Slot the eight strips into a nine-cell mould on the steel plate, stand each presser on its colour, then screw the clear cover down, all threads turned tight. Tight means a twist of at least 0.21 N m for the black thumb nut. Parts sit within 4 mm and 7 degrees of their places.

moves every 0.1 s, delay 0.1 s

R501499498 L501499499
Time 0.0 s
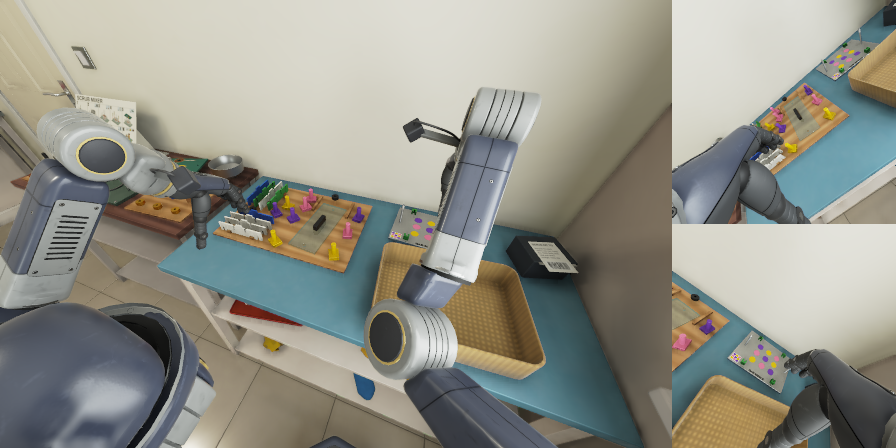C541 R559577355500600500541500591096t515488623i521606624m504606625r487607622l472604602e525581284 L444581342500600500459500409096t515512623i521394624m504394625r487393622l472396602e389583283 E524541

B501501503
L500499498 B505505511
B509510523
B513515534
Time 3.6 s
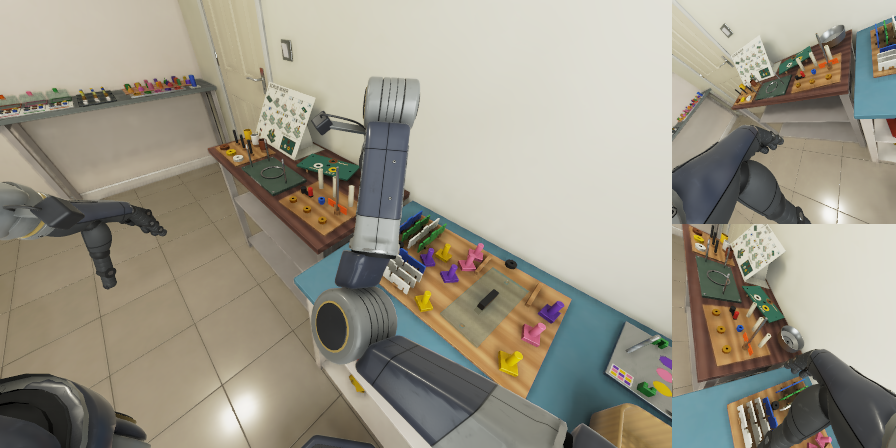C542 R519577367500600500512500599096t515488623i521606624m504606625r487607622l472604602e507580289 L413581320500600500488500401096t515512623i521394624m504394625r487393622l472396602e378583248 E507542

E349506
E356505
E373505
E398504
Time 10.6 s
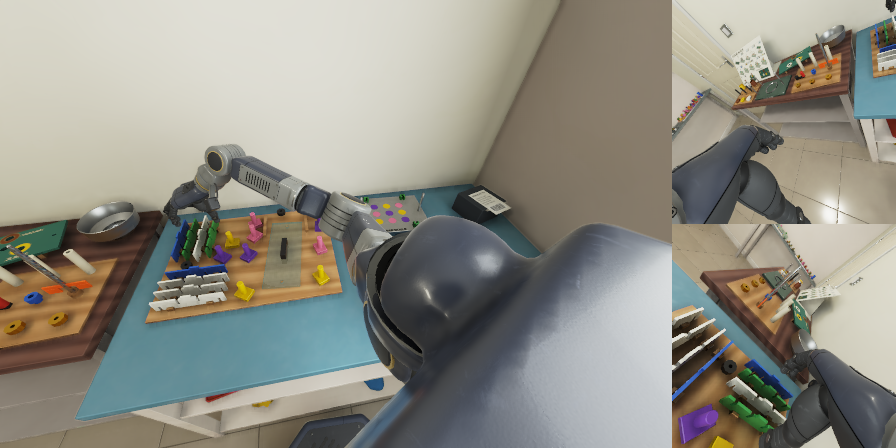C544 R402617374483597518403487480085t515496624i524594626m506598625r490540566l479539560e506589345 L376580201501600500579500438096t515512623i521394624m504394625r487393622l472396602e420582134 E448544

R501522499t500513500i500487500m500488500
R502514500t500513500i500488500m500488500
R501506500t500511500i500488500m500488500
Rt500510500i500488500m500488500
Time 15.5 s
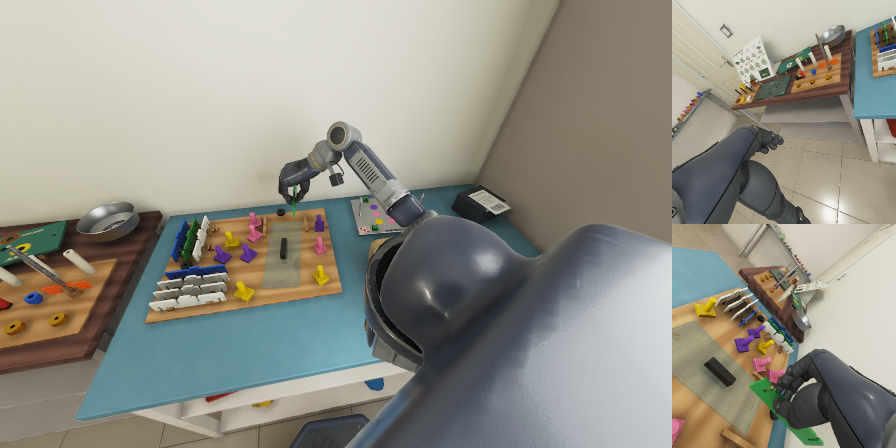C544 R470611390482597518403485482000t515539624i523554626m505553626r490542556l478541551e552596337 L376580201500600500579500438096t515512623i521394624m504394625r487393622l472396602e419582134 E448544

R550499512t500516494i499491496r500501500
R550499511e518494493
R550499511e518492493
R550500511e515492494
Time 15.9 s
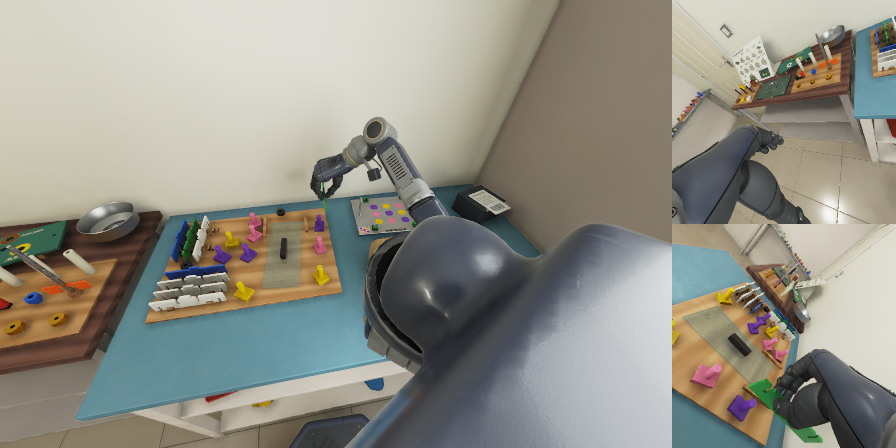C544 R495611396483597518402486483000t515538624i523553625m505553626r490543556l478541551e560595333 L376580201500600500579500438096t515512623i521394624m504394625r487393622l472396602e419582134 E448544

R550500511500501500500e513491495
R549504511
R548509510m500491495
R543520509
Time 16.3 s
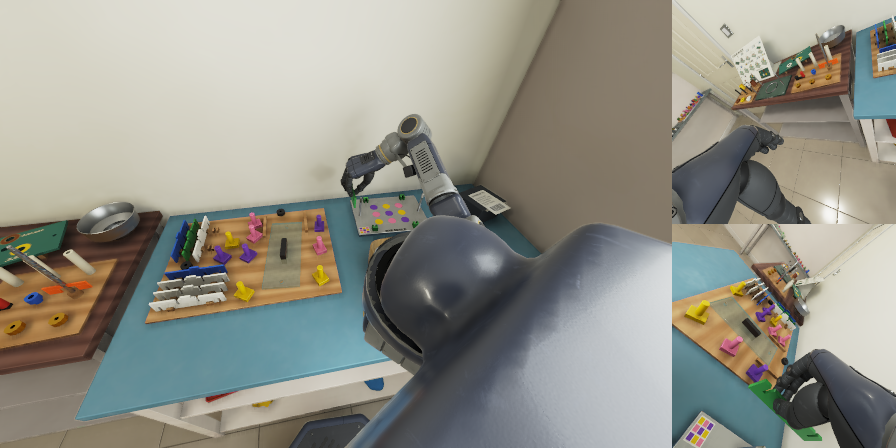C544 R516612401483597518402485484000t515538624i524553625m505553626r490543556l478541551e566592331 L376580201500600500579500438096t515512623i521394624m504394625r487393622l472396602e419582134 E448544

R535531508500501500500
R523535505
R512533502
R505526500500500499500e499506497
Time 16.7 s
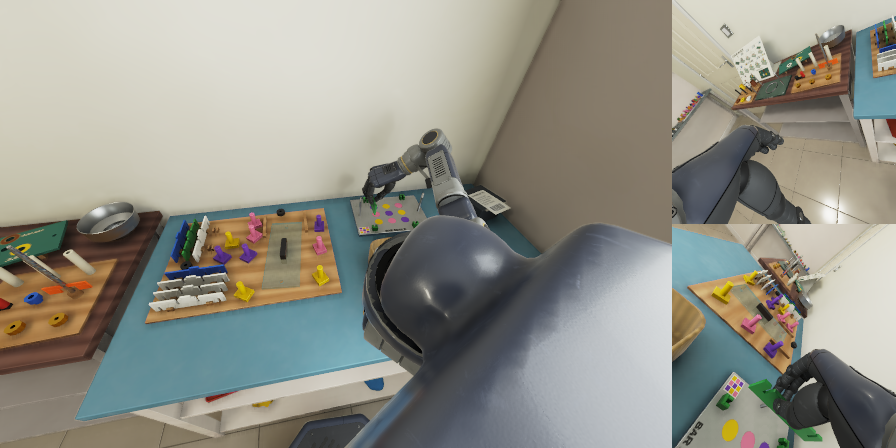C544 R532624405482597518402485485000t515538624i524553625m505553625r490543556l478541551e567593329 L376580201500600500579500438096t515512623i521394624m504394625r487393622l472396602e419582134 E448544

R501517499
R500507499
R500502499
hold
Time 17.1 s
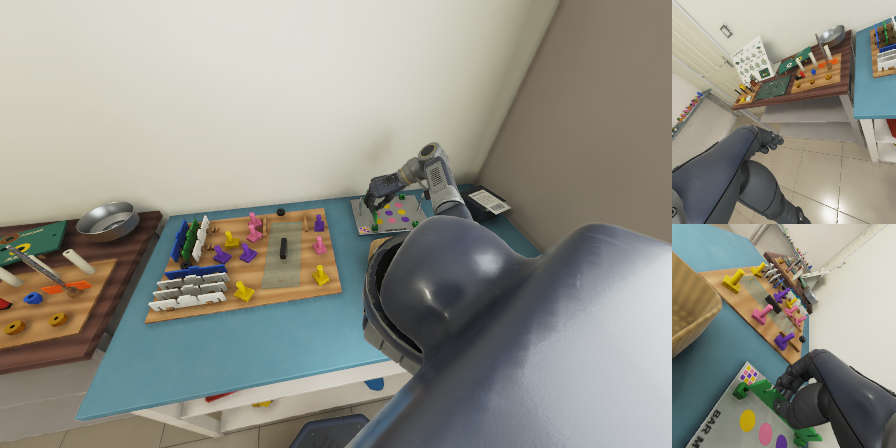C544 R533632405483597518402485485000t515538624i524553625m505553625r490543556l478541551e566595329 L376580201500600500579500438096t515512623i521394624m504394625r487393622l472396602e419582134 E448544

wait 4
R500498499
hold
hold
hold
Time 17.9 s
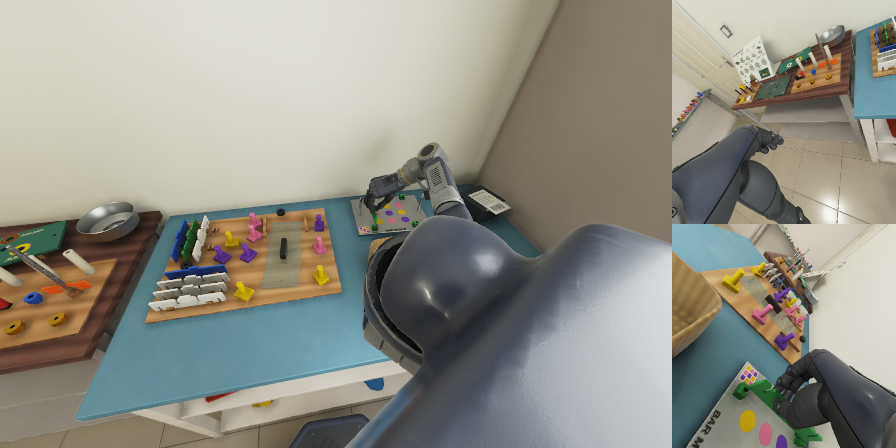C544 R533632405483597518402486485000t515538624i524553625m505553625r490543556l478541551e566595328 L376580201500600500579500438096t515512623i521394624m504394625r487393622l472396602e419582134 E448544

R499502498504499499500
R499504497507499497500
R500504497505499498500
R500503498
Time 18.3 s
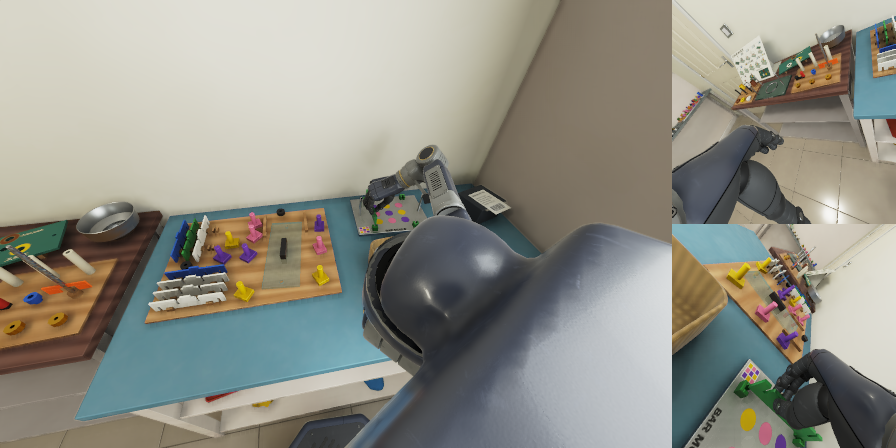C544 R533633404485596524402489483000t515538624i524553625m505553625r490543556l478541551e567597326 L376580201500600500579500438096t515512623i521394624m504394625r487393622l472396602e419582134 E448544

R500504499
R500505499
hold
R501500499
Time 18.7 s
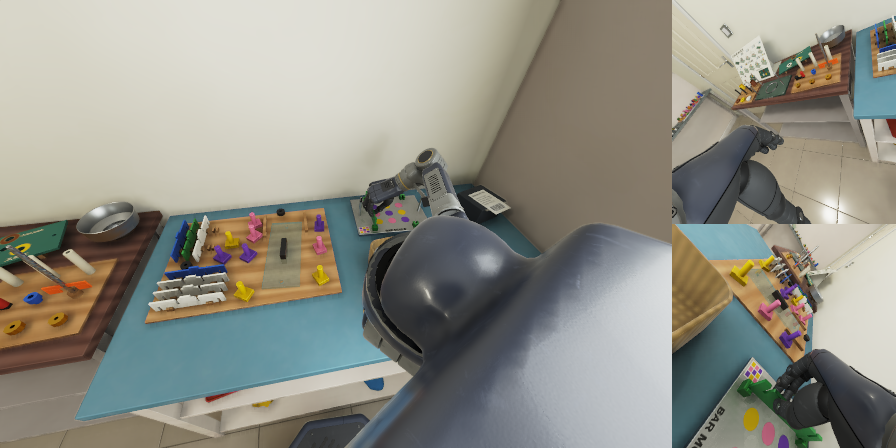C544 R532636404485596524402489483000t515538624i524553625m505553625r490543556l478541551e567599326 L376580201500600500579500438096t515512623i521394624m504394625r487393622l472396602e419582134 E448544

hold
hold
R500503499
R500506499t501512496i498494498m500492496
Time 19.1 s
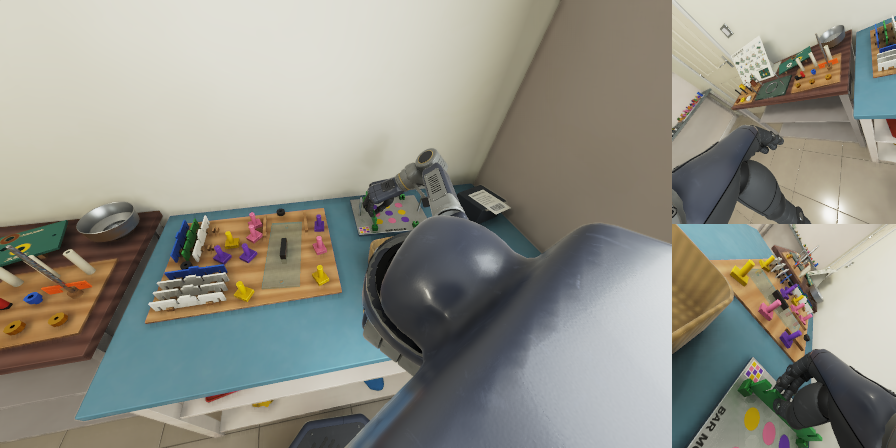C544 R533636404485596524402489483000t515538624i524553625m505553625r490543556l478541551e567599326 L376580201500600500579500438096t515512623i521394624m504394625r487393622l472396602e419582134 E448544

R500507500t500504499i499498499m500497499
R501505500t500499500i500501500m500501500
R500503499t500498500i501502500m500502500
Rt500497500i501503500m500503500
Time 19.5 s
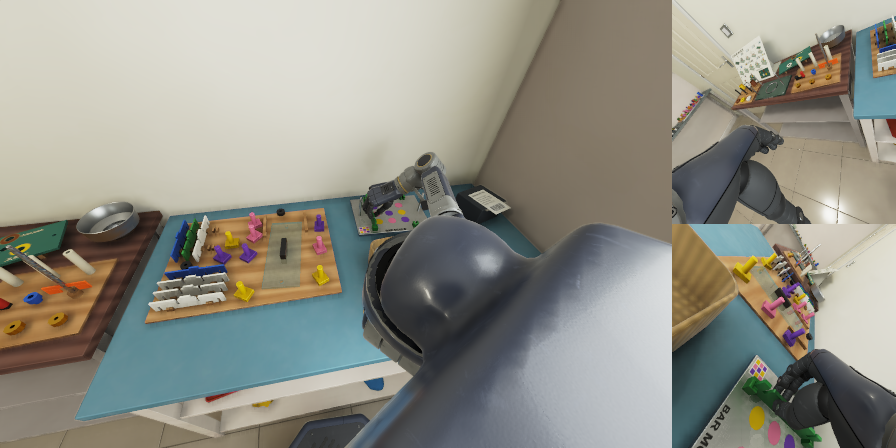C544 R533639404485596524402489483003t515536624i523555625m505554626r490543556l478541551e566599325 L376580201500600500579500438096t515512623i521394624m504394625r487393622l472396602e419582134 E448544

Rt500497500i500504500m500504500
R501498499m500504500
R501492499t500499500i500503500m500504500r500498504l501498503
R499484499m501503500r500499504l500498505
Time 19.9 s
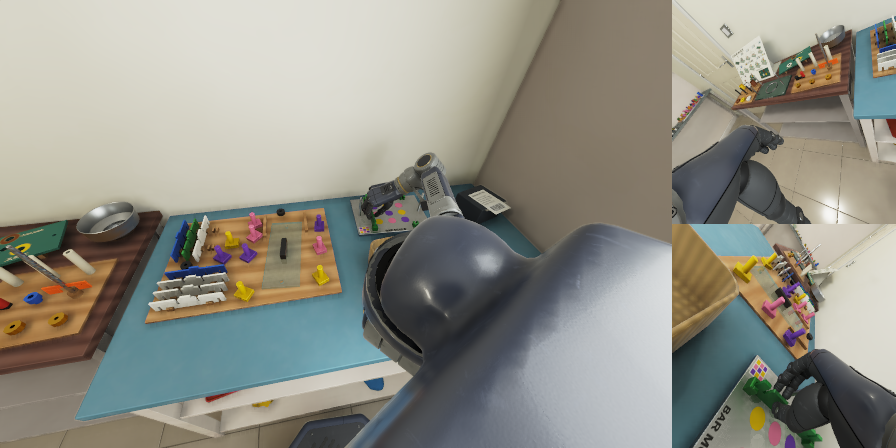C544 R532639404485596524402489483009t514533624i524558625m505558626r490543556l478541551e566600325 L376580201500600500579500438096t515512623i521394624m504394625r487393622l472396602e419582134 E448544

R492475497501500500500r500500505l500499503
R483470495502500500500r500499505l500500505e505495499
R470474492502500500500r500499505
R459482489502500500500r500499503l501500504
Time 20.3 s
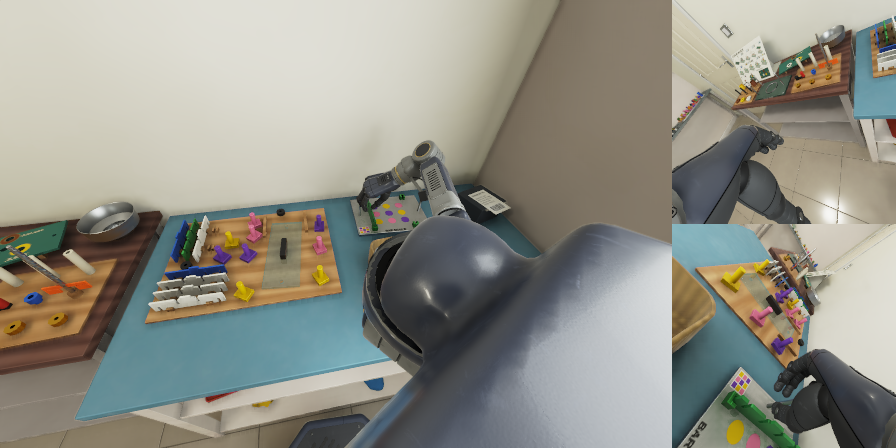C544 R529629403485596526402490483012t514533624i524560625m506561626r490541562l478540556e568598325 L376580201500600500579500438096t515512623i521394624m504394625r487393622l472396602e419582134 E448544

R452490488502500500500r500500502
R451495488503500500500
R450498487e490510501
R451499487502500500500e489507503
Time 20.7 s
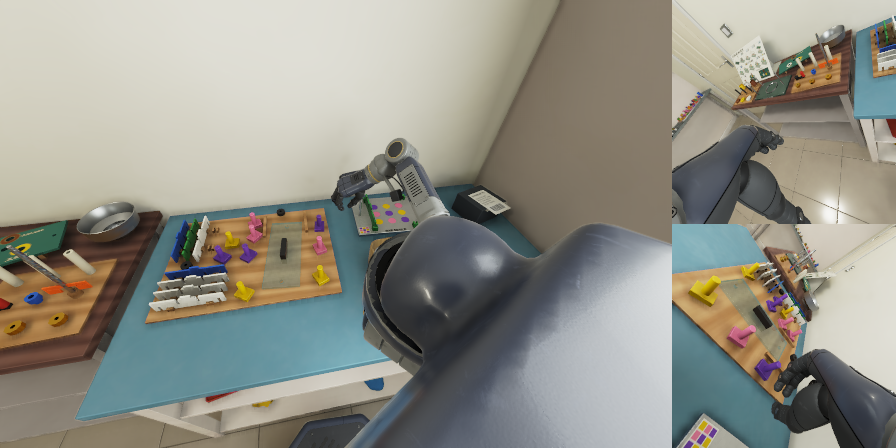C544 R506624398486595529402491482012t514533624i524560625m506561626r490541566l479539560e564602325 L376580201500600500579500438096t515512623i521394624m504394625r487393622l472396602e419582134 E448544

R451499488503500500500e487507504
R451500488503499501500e485506505
R451500487503499501500e484505507
R451499488503500500500e483503509
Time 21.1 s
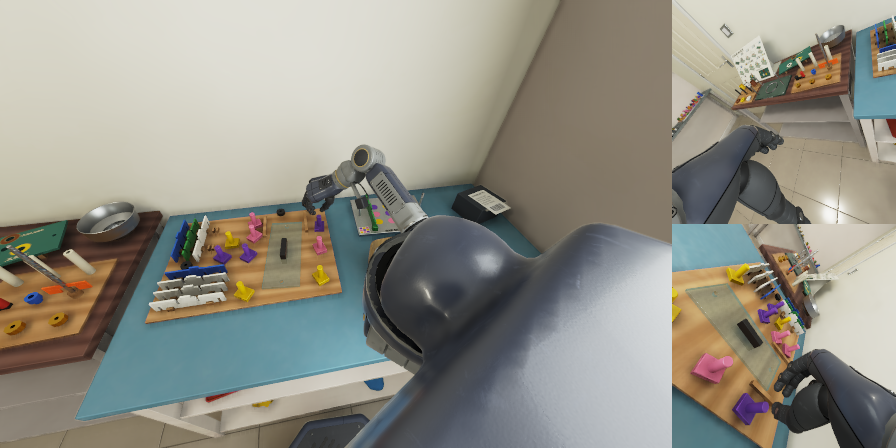C544 R484624393486593533402492482012t514533624i524560625m506561626r490541566l479539560e559605327 L376580201500600500579500438096t515512623i521394624m504394625r487393622l472396602e419582134 E448544

R451500488502500500500e481501511
R452499488502500501500e479500511
R452499487503500501500e478499511
R451500487503500500500
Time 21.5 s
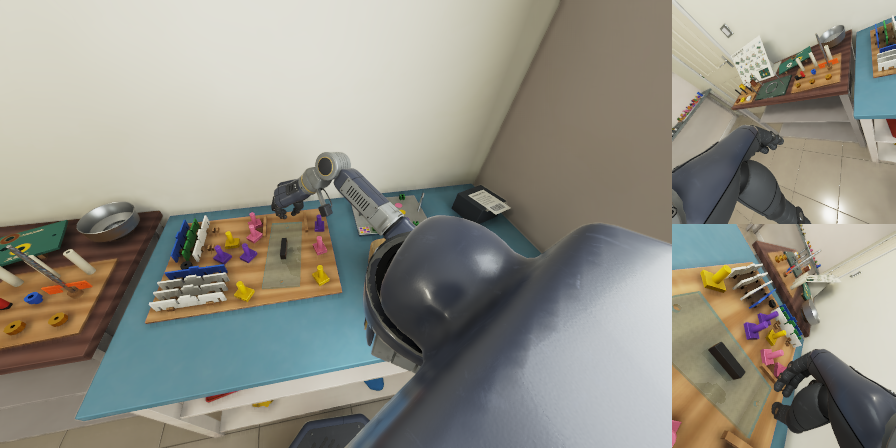C544 R462624388486592536402492482012t514533624i524560625m506561626r490541566l479539560e550605332 L376580201500600500579500438096t515512623i521394624m504394625r487393622l472396602e419582134 E448544

R451499488503500500500
R451499488503500500500
R451499488503500501500
R452500488503500501500
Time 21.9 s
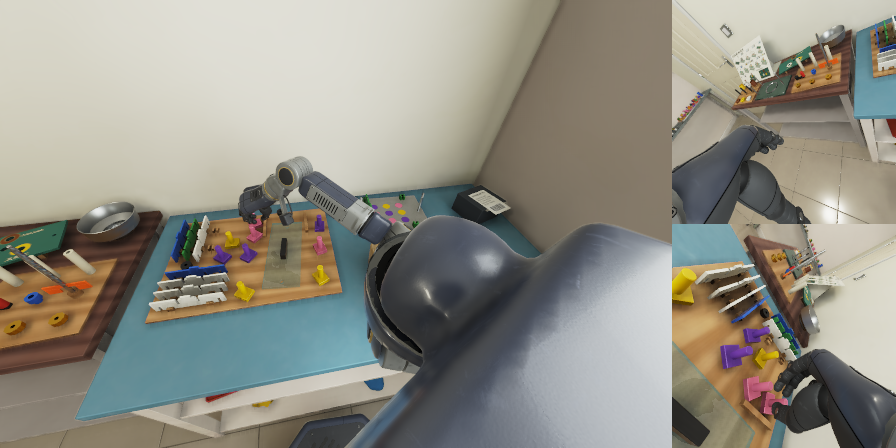C544 R439624383486591540402494481012t514533624i524560625m506561626r490541566l479539560e538604338 L376580201500600500579500438096t515512623i521394624m504394625r487393622l472396602e420582134 E448544

R452500488e467490510
R452499488503500500500e465487510
R452499488503500500500
R451499487503499501500
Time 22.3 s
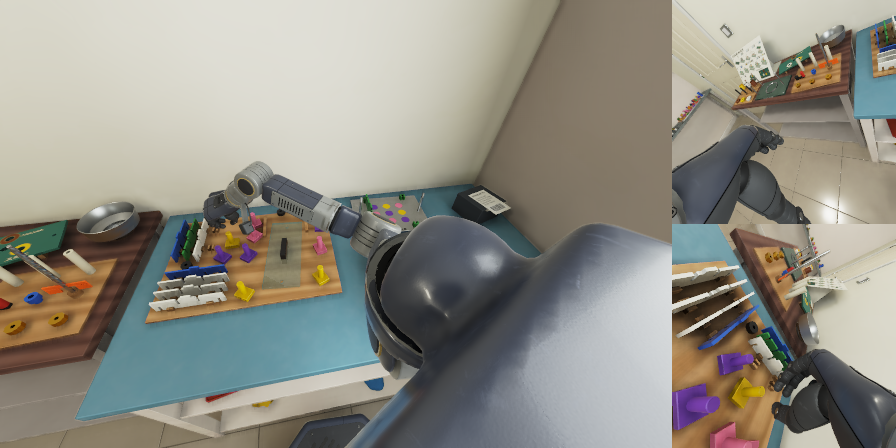C544 R418624378487589543402494481012t514533624i524560625m506561626r490541566l479539560e523599342 L376580201500600500579500438096t515512623i521394624m504394625r487393622l472396602e420582134 E448544

R451500488503499501500
R453502488503500500500
R457506489
R464510491502500501500
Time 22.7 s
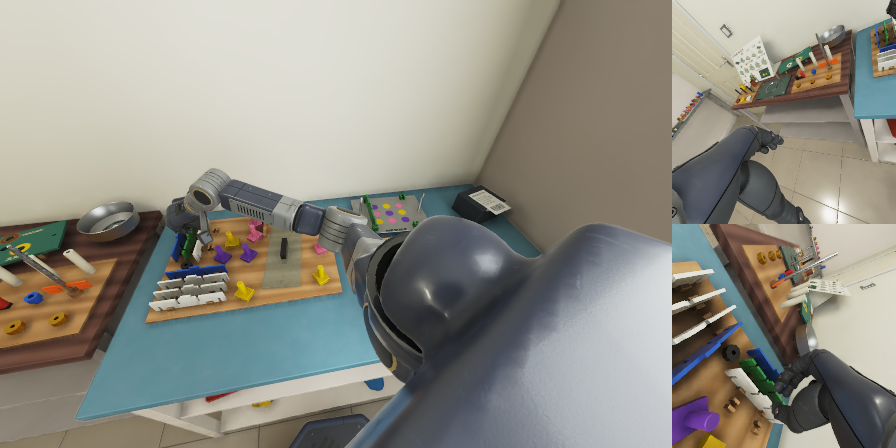C544 R396625373487588546402495480012t514533624i524560625m506561626r490541566l479539560e505594342 L376580201500600500579500438096t515512623i521394624m504394625r487393622l472396602e420582134 E448544

R477512495
R490512497
R498507499
hold
